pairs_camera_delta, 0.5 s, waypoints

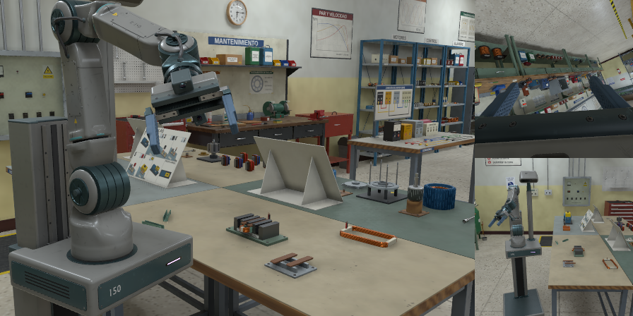R -65 -35 712, 18 67 -72, 97 -25 1, 110. Base. Camera 1412, 1 -98 -17

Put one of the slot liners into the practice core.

position x=+0 y=+0 z=+0 | base forward=+58 left=+8 turn_left=+15.5
